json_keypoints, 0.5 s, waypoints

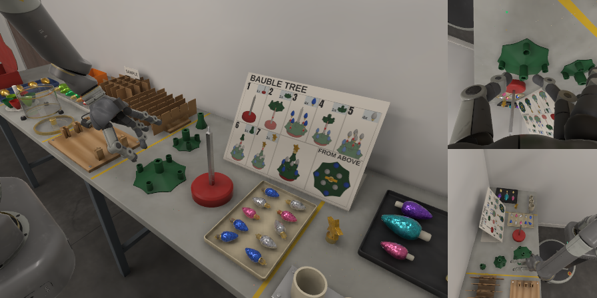R 456 228 102, 25 -43 -87, 87 50 0, 41, tips 0 -33 176, 30 125 157, 0 31 178, -30 125 157. Base. Camera 127 -452 571, 60 57 -56, 68 -73 -2
{"arm": {"points": [425.2, 279.4, 206.2, 429.0, 212.3, 102.1, 482.1, 242.9, 102.4], "thumb": [0.0, -33.1, 176.3], "index": [30.3, 124.8, 156.7], "middle": [0.0, 31.4, 178.2], "ring": [-30.3, 124.9, 156.5]}, "base": [0.0, 0.0, 0.000]}

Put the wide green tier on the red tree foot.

{"arm": {"points": [452.7, 244.6, 205.1, 456.1, 177.2, 101.2, 509.5, 208.0, 101.2], "thumb": [0.0, -33.4, 176.2], "index": [30.3, 124.1, 157.0], "middle": [0.0, 31.6, 178.2], "ring": [-30.3, 124.1, 157.0]}}
